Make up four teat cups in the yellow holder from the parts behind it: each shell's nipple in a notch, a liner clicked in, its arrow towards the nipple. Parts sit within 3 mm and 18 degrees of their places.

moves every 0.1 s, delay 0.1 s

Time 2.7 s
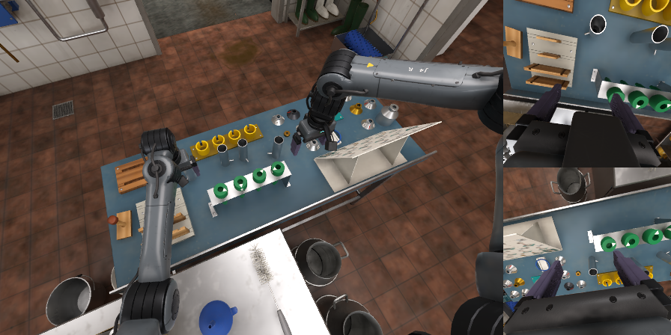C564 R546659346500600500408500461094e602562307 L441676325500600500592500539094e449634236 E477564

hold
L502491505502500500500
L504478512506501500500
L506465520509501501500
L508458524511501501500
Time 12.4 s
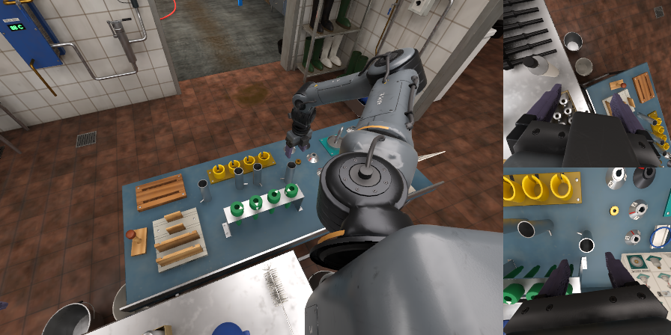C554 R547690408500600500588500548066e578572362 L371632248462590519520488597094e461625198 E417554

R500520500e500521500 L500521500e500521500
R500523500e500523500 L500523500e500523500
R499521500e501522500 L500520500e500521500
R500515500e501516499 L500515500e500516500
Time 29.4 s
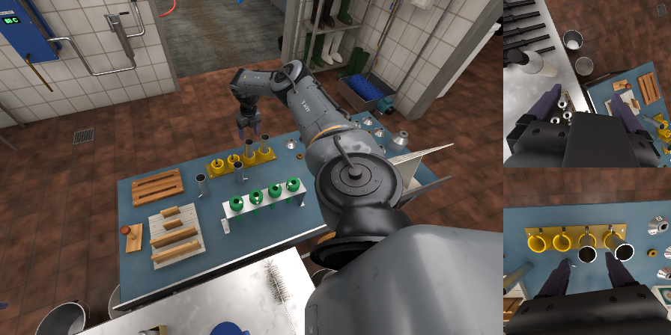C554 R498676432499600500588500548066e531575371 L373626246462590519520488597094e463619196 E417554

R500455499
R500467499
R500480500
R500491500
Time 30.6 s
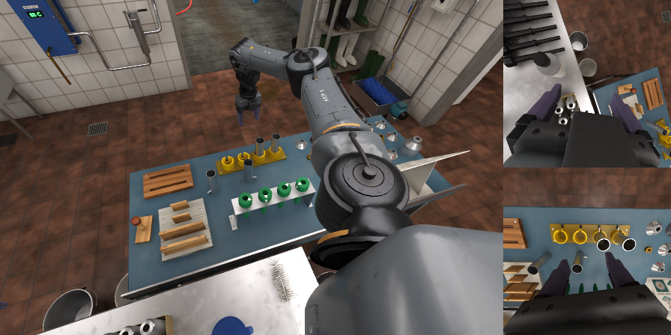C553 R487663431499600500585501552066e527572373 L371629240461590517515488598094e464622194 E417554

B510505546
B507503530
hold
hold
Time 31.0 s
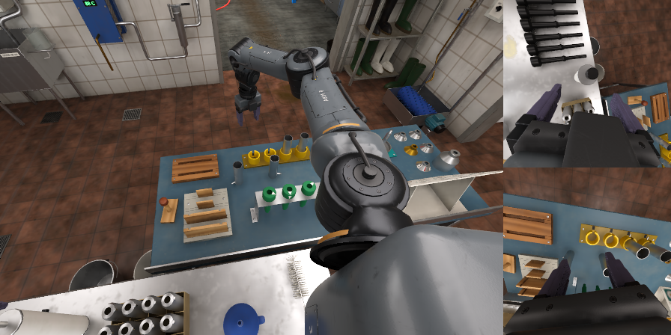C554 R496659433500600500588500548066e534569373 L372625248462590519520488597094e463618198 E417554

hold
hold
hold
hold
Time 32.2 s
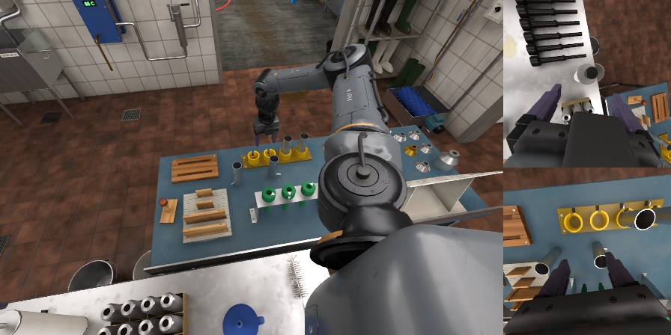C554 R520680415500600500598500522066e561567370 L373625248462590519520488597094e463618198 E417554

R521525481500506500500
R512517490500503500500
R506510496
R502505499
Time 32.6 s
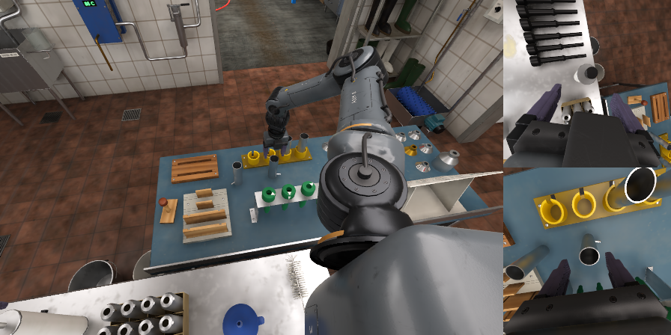C554 R526689409500600500599500515066e563567369 L373625248462590519520488597094e463618198 E417554

R500502500
hold
hold
R501512501
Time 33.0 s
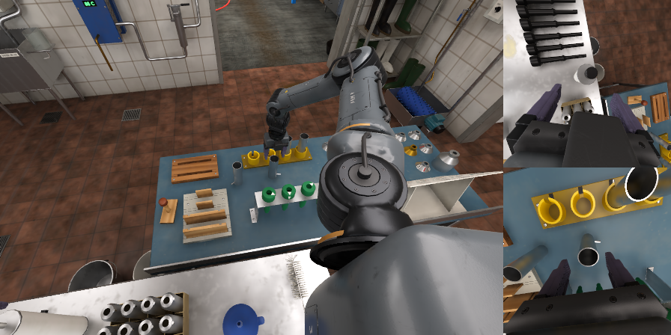C554 R526689409500600500599500516066e563567369 L373625248462590519520488597094e463618198 E417554

R501524502
R500529502e471503507
R500527501500500500462e470505506
R501520499500500500500e480506503
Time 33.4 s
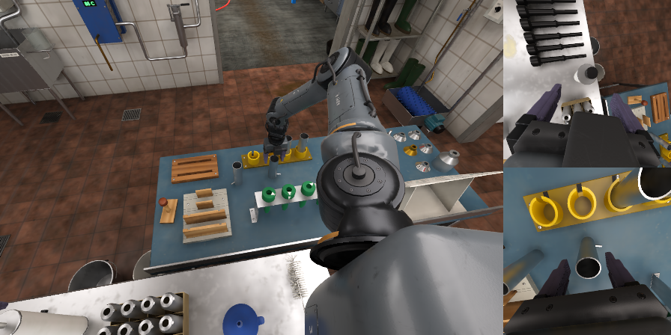C554 R527701409500600499599500516066e551570372 L373625248462590519520488597094e463618198 E417554

R500511500
hold
hold
R500500500
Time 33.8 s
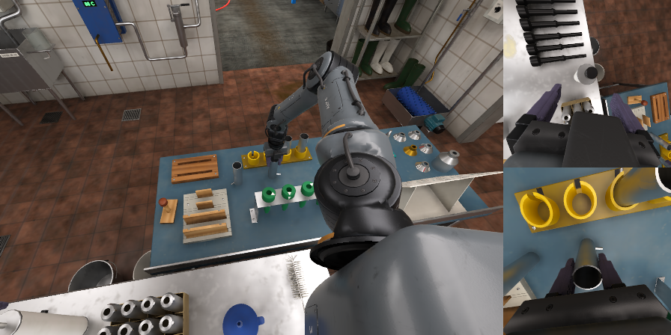C554 R527712411500600500599500516043e550579374 L374634250462590519520488597094e464627199 E417554

hold
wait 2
R500491500
R500481500500498500500
R500475501500490500500e518486498
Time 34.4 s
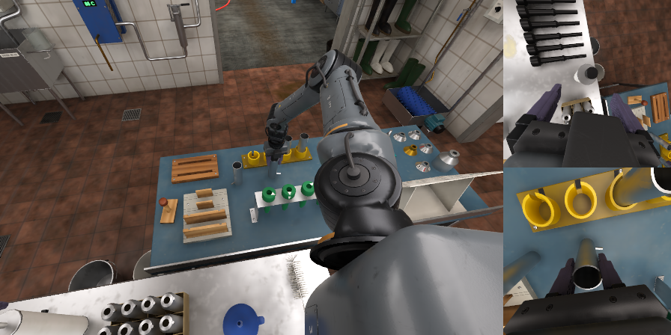C554 R527708411500600500599500517043e553577374 L374634250462590519520488597094e464627199 E417554

R499473501500480500500
R500473502500471500500
R500475504500463501500
R499480511500458500500
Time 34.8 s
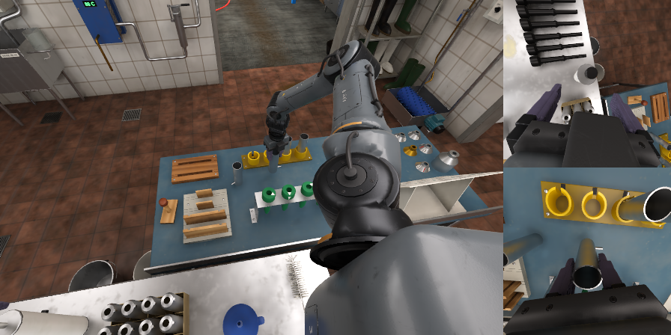C554 R527697412500600500583500556043e560572372 L374634250462590519520488597094e464627199 E417554

R498486518500455500500
R496492522499453500500
R497496525500453500500
R497498525500454500500
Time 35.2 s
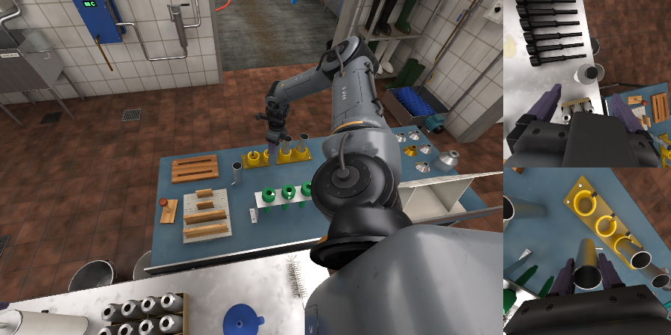C554 R526693421500600500528500596043e555572373 L374634250462590519520488597094e464627199 E417554

R498499525500456500500
R497501526501460500500
R497502525501466500500
R498503521500478500500
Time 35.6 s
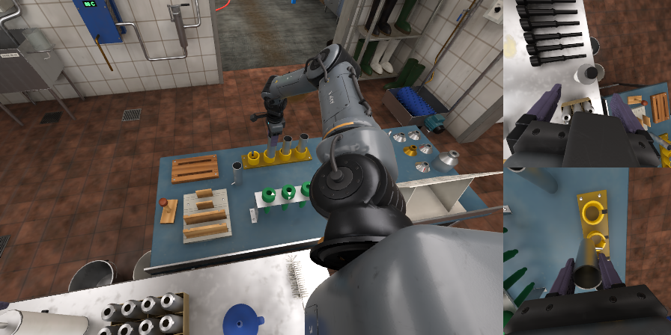C554 R525694432500600500468500595043e547578375 L374634250462590519520488597094e464627199 E417554

R499505516500490500500
R499505509
R499503504
R500502502
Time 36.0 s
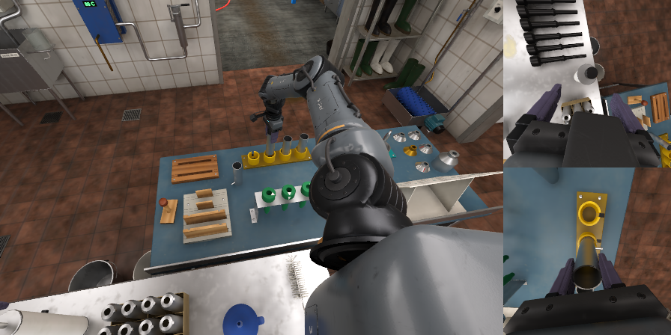C554 R524696436500600500460500592043e542583375 L374634250462590519520488597094e464627199 E417554

hold
R501500500500499500500
R500499500
hold
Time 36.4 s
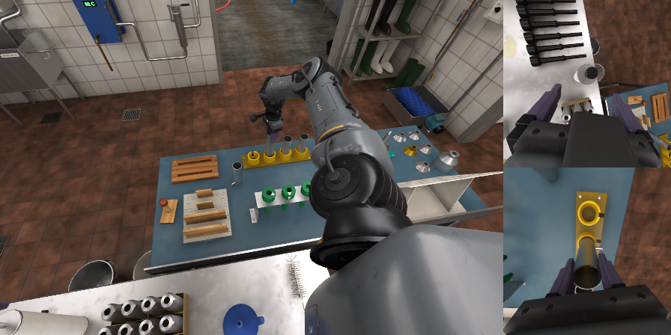C554 R525696436500600500459500591043e542583375 L374634250462590519520488597094e464627199 E417554

hold
R501503500500501500500
R502508500
R501514500
R500519500
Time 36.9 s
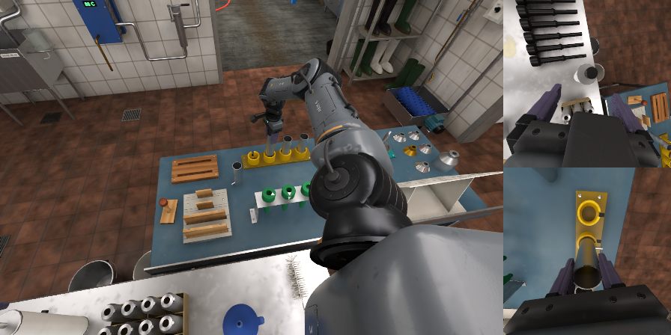C554 R525699436500600500460500592043e540586374 L374634250462590519520488597094e464627199 E417554

R499522500
R500522500
R500516500
R500509500
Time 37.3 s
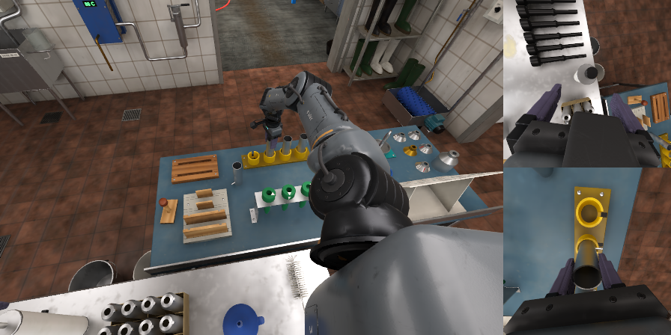C554 R525708436500600499460501592043e536594373 L374634250462590519520488597094e464627199 E417554

R500503501
hold
R500501500
hold
R500501500500500500523
hold
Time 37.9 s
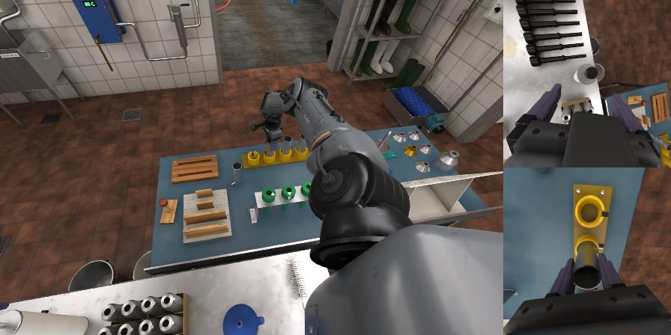C554 R525709436500600499460501592043e536595373 L374634250462590519520488597094e464627199 E417554

hold
R500500500
hold
hold
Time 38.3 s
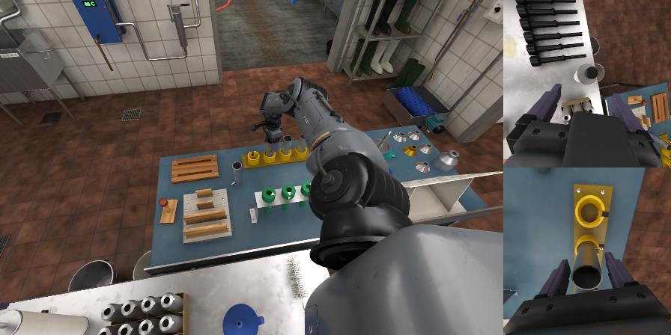C554 R525709436500600499460501592066e536595373 L374634250462590519520488597094e464627199 E417554

R500497500
R500490500
R499482500
R497473498
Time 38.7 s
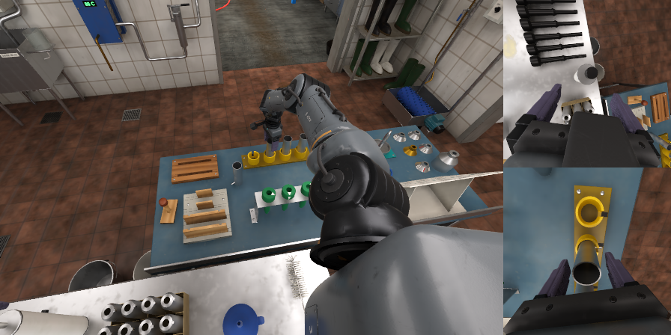C554 R525705436500600500460500592066e538590374 L374634250462590519520488597094e464627199 E417554

R493469493500499500500
R480477482
R467488470500498500500
R459496463500497500500
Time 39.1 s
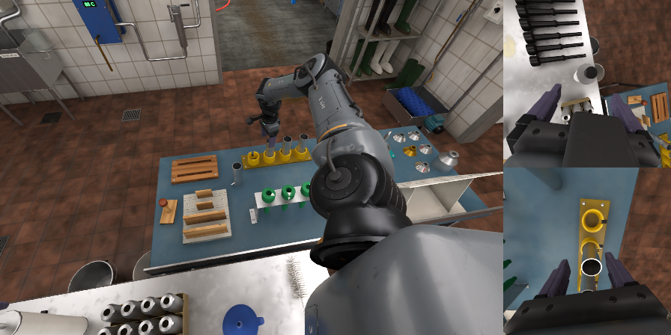C554 R516695429500600500458500591066e544580375 L374634250462590519520488597094e464627199 E417554

R458499462500497500500
R457500462499497500500
R458500462499498500500
R460501464500498500500
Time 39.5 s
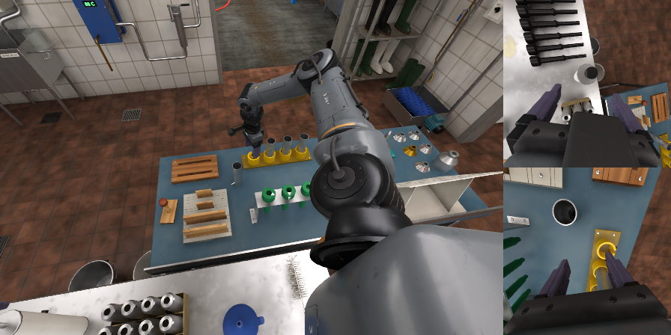C554 R498695412500600500455500589066e543579375 L374634250462590519520488597094e464627199 E417554

R464503468500498500500
R474504477
R485505487
R493505494
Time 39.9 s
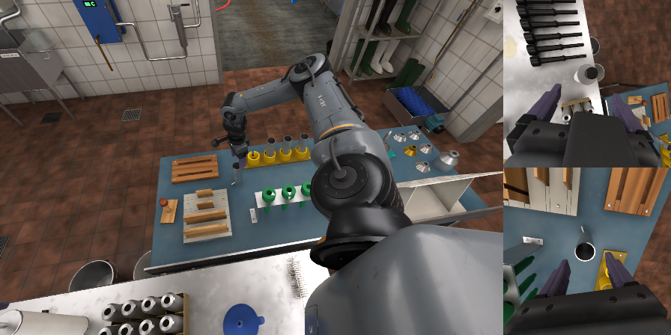C554 R486697402500600500453500588066e539582375 L374634250462590519520488597094e464627199 E417554

R497504497
R499503499500499500500
hold
hold
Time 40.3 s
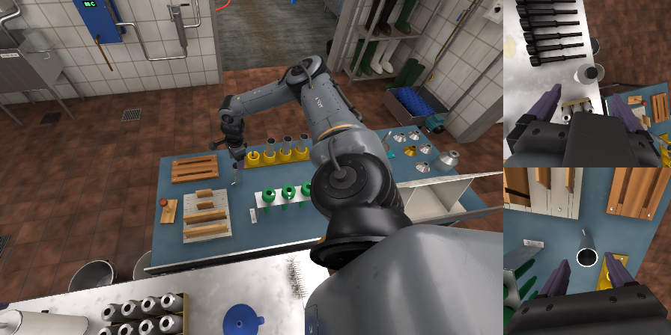C554 R485698401500600500452500588066e537583375 L374634250462590519520488597094e464627199 E417554

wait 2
R500512501
R500523501
R500529499
R500528500500500500462
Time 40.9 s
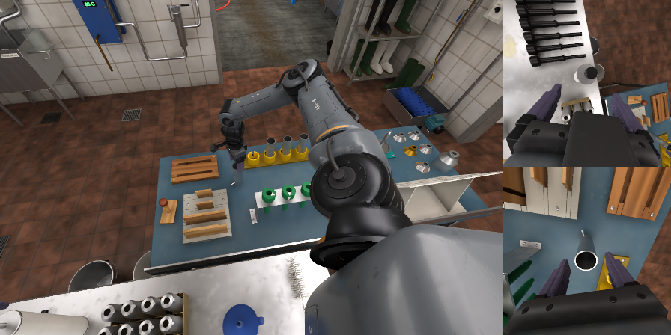C554 R485704401500600500452500588066e534587374 L374634250462590519520488597094e464627199 E417554

R500520500
R500511500
hold
hold
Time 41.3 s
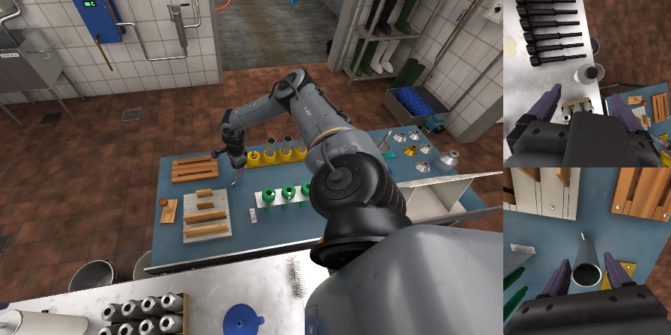C554 R485712401500600500452500588047e531591373 L374634250462590519520488597094e464627199 E417554

hold
hold
hold
R499489500
R499479500500502500500
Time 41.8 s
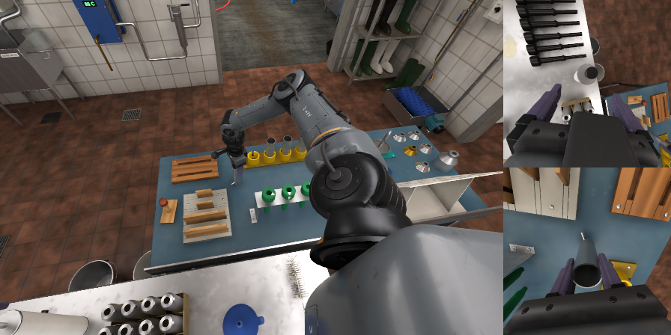C554 R485712401500600500452500588042e532590373 L374634250462590519520488597094e464627199 E417554

R500471502500513500500
R501468502500525500500
R504469506500534500500
R507473512500541500500
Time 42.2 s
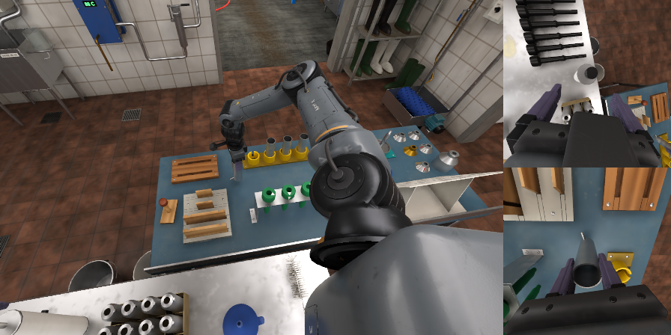C554 R485699402500600500477500597042e538583375 L374634250462590519520488597094e464627199 E417554

R511482520500547500500
R515491525500550500500
R517497528500551500500
R517499529500551500500
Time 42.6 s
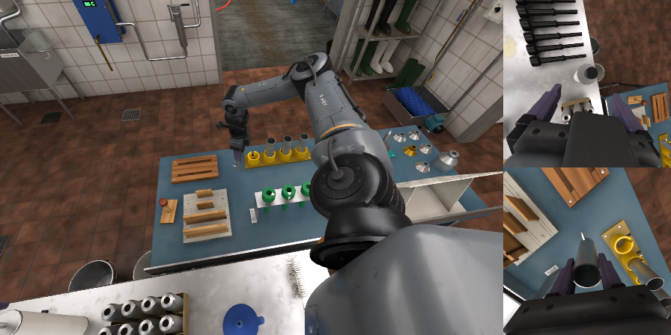C554 R491693411500600500547500588042e540581375 L374634250462590519520488597094e464627199 E417554

R516500528500550500500
R516500528501547500500
R516500528501543500500
R516501527500537500500
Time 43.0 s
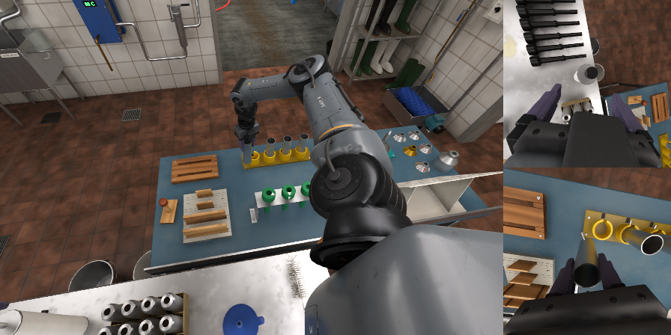C554 R498693423499600500594500534042e538583375 L374634250462590519520488597094e464627199 E417554

R513504523500524500500e487510500
R509506517500512499500e485510498
R504504510
R503503504
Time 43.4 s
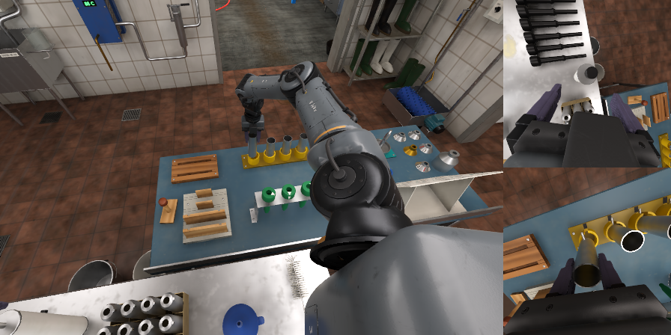C554 R503686431500600500600500502042e532579372 L373625248462590519520488597094e463618198 E417554

R501502501
R500501500
R500500500
hold
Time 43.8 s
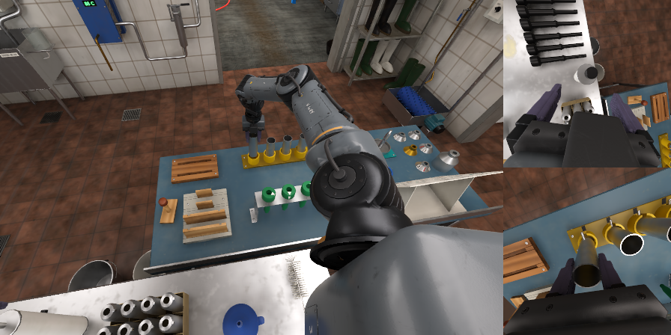C554 R503687431500600500600500503042e531579372 L373625248462590519520488597094e463618198 E417554

hold
hold
R501503500
R502508500
R501514499
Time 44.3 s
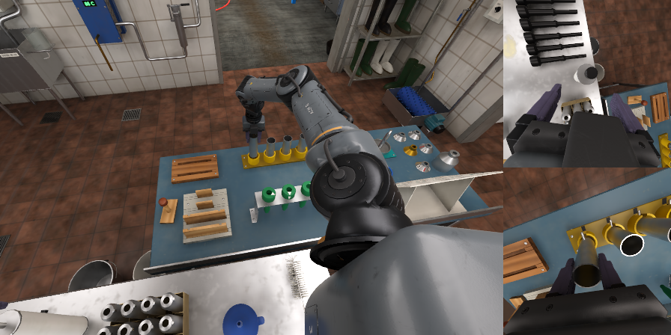C554 R504689431500600500600500503042e531580372 L373625248462590519520488597094e463618198 E417554

R500519500
R499522500
R500522500
R500516500
